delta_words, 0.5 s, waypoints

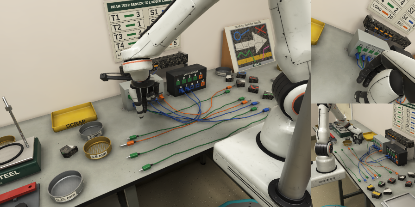R -97 443 740, -3 100 0, 2 0 100, 19, tips 21 46 177, 34 86 178, 9 87 178, -14 57 93, -30 55 85. Base. Camera 539, -4 49 87, 100 9 0

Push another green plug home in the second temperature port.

R right 14 down 29 near 38 ccw 21 open 1t500500500i500500500m500500500r500500499l500500500 B500500500
